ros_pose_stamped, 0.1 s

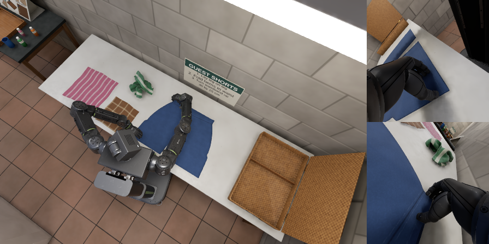R 662 -99 15, 8 -2 -100, 26 97 0, 49, tips 13 8 104, 17 70 105, 3 70 105, -10 71 102, -24 72 92. L 274 117 14, 0 0 -100, 26 97 0, 49, tips 13 -9 104, 17 -70 105, 4 -70 105, -10 -70 102, -23 -72 92. Base. Camera -55 -340 1583, 33 8 -94, 30 -95 3
right_pose: {position: {x: 0.6618, y: -0.0991, z: 0.0146}, orientation: {x: 0.131, y: 0.990, z: -0.004, w: 0.043}}
right_gripper: {position: 0.0491}
right_thumb: {thumb_x: 0.0128, thumb_y: 0.0083, thumb_z: 0.1043}
right_index: {index_x: 0.0174, index_y: 0.0700, index_z: 0.1049}
right_middle: {middle_x: 0.0031, middle_y: 0.0701, middle_z: 0.1052}
right_ring: {ring_x: -0.0100, ring_y: 0.0710, ring_z: 0.1021}
right_little: {little_x: -0.0235, little_y: 0.0718, little_z: 0.0915}
left_pose: {position: {x: 0.2741, y: 0.1175, z: 0.0137}, orientation: {x: 0.129, y: 0.992, z: 0.000, w: 0.001}}
left_gripper: {position: 0.0487}
left_thumb: {thumb_x: 0.0125, thumb_y: -0.0088, thumb_z: 0.1045}
left_index: {index_x: 0.0174, index_y: -0.0700, index_z: 0.1052}
left_middle: {middle_x: 0.0035, middle_y: -0.0701, middle_z: 0.1051}
left_ring: {ring_x: -0.0101, ring_y: -0.0703, ring_z: 0.1020}
left_little: {little_x: -0.0227, little_y: -0.0718, little_z: 0.0915}
base: {forward: 0.0000, left: 0.0000, turn_left: 0.000}

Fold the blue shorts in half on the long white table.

right_pose: {position: {x: 0.6618, y: -0.0993, z: 0.0114}, orientation: {x: 0.131, y: 0.990, z: -0.004, w: 0.042}}
right_gripper: {position: 0.0489}
right_thumb: {thumb_x: 0.0126, thumb_y: 0.0080, thumb_z: 0.1043}
right_index: {index_x: 0.0175, index_y: 0.0704, index_z: 0.1049}
right_middle: {middle_x: 0.0036, middle_y: 0.0695, middle_z: 0.1052}
right_ring: {ring_x: -0.0101, ring_y: 0.0716, ring_z: 0.1021}
left_pose: {position: {x: 0.2738, y: 0.1181, z: 0.0112}, orientation: {x: 0.129, y: 0.992, z: 0.002, w: 0.001}}
left_gripper: {position: 0.0488}
left_thumb: {thumb_x: 0.0125, thumb_y: -0.0087, thumb_z: 0.1037}
left_index: {index_x: 0.0175, index_y: -0.0703, index_z: 0.1053}
left_middle: {middle_x: 0.0036, middle_y: -0.0701, middle_z: 0.1054}
left_ring: {ring_x: -0.0101, ring_y: -0.0701, ring_z: 0.1020}
left_little: {little_x: -0.0227, little_y: -0.0719, little_z: 0.0915}
base: {forward: 0.0000, left: 0.0001, turn_left: 0.000}
